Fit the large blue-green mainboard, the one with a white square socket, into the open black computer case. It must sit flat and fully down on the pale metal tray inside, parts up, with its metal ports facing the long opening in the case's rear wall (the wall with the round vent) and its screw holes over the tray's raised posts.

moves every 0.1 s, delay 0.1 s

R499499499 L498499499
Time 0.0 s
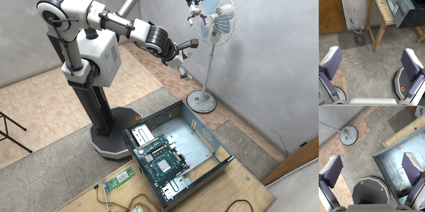C552 R527620395560576527509527404096e419559392 L563643536521549416405490470096e476590579

R505503496501502497500
R515510492503506494500
R524518483504512491500
R529525474504517488500
R525531466502520489500
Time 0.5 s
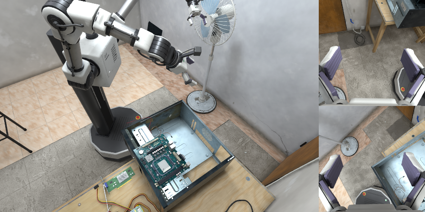C552 R535625390570568522500531405096e423561389 L563643536521549416405489470096e476590579

R517534460500522492500
R507531462498521496500
R500527468497518499500
R497523473497515500500
R494527472496516501500
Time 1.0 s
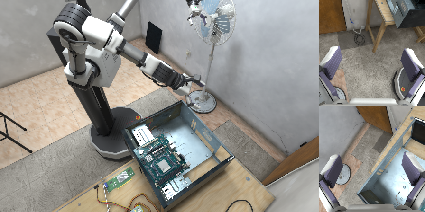C552 R542642371579561496471531410096e431566381 L563643536521549416405490470096e476590579

R489532467495518504500
R482538464494520507500
R476538464493520508500 L499499499
R471537466493519509500
R467536469493519511500
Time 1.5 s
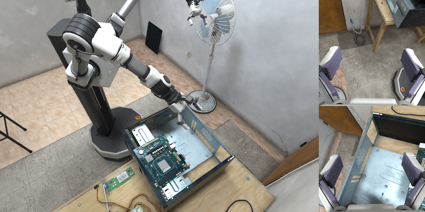C552 R534660354567566466441519422096e437571376 L563643536521549416405489470096e476590579

R463534471492518513500
R460532475492517514500
R462527480493515513500
R468520485495512511500
R478512491497508509500
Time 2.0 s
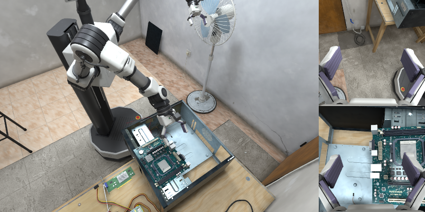C552 R516677340538572442419495441096e443577371 L563643536521549416405489470096e476590579

R489505496
R496501499499502501500
R498499500499501500500
R499499500
R496502496500500501500
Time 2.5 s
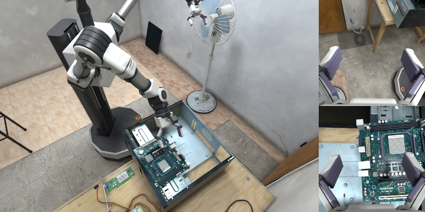C552 R512679339531573438417489446096e445578371 L563643536521549416405489470096e476590579

R489508488501499501500
R482514480502499502500
R475520472503498503500
R475523470503498503500
R481525474
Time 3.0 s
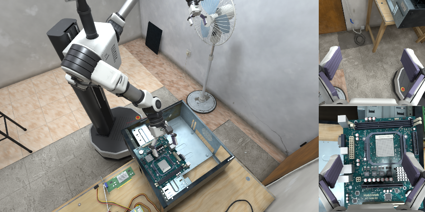C552 R504686329529576442419488443096e438584356 L563643536521549416405489470096e476590579

R490523482
R496518489
R499511495
R499504499
hold
